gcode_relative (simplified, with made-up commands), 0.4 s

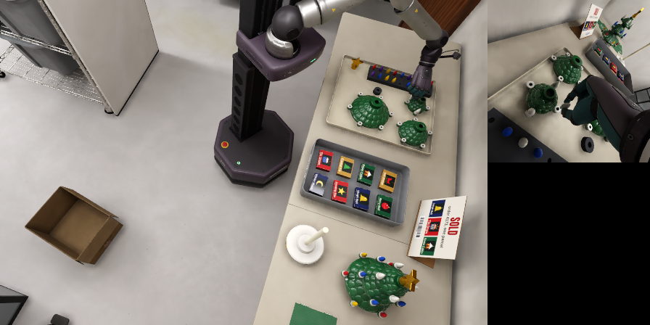R 477 460 913, 0 0 -100, 71 -70 0, 1, tips 15 34 124, 17 57 125, 7 44 64, -10 41 57, -21 41 52. Base. Camera 666 -672 1953, -31 28 -91, 58 81 5

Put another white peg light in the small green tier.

G91 G1 X-0.7 Y0.1 Z-12.0 A0.0 B0.0 C0.0 S0.0
M100 (little) -0.6 1.7 -1.4
